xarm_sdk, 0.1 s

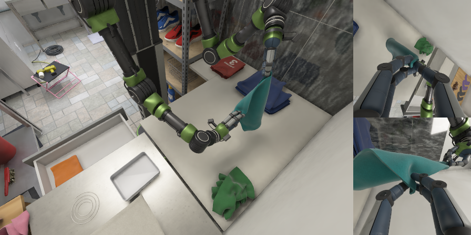R 577 109 1088, 3 95 31, -14 -31 94, 0, tips 0 -6 146, 12 5 147, -12 4 147. L 562 198 1281, 43 -25 -87, 39 -82 43, 0, tips 0 7 145, 12 -6 148, -12 3 144. Base. Camera 757 -376 1710, -46 33 -82, 61 80 -2
right.set_servo_cartesian([577.0, 108.7, 1088.4, 71.6, 7.4, 176.0])
right.set_gripper_position(0)
right.move_thumb(0.0, -6.2, 145.7)
right.move_index(11.5, 5.5, 147.4)
right.move_middle(-11.5, 4.4, 147.0)
left.set_servo_cartesian([561.7, 198.5, 1280.7, 153.8, -14.8, 32.5])
left.set_gripper_position(0)
left.move_thumb(0.0, 7.1, 145.0)
left.move_index(11.5, -6.3, 147.7)
left.move_middle(-11.5, 2.7, 143.6)
base.move(0.0, 0.0, 0.0)

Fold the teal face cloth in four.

right.set_servo_cartesian([564.2, 93.5, 1093.3, 78.2, 11.5, 181.6])
right.move_thumb(0.0, 20.4, 128.8)
right.move_index(11.5, -16.8, 135.1)
right.move_middle(-11.5, -16.6, 135.7)
left.set_servo_cartesian([548.7, 201.9, 1274.8, 153.5, -11.6, 34.1])
left.move_thumb(0.0, -17.5, 130.0)
left.move_index(11.5, 17.0, 134.9)
left.move_middle(-11.5, 15.2, 136.2)
base.move(0.0, 0.1, 0.0)
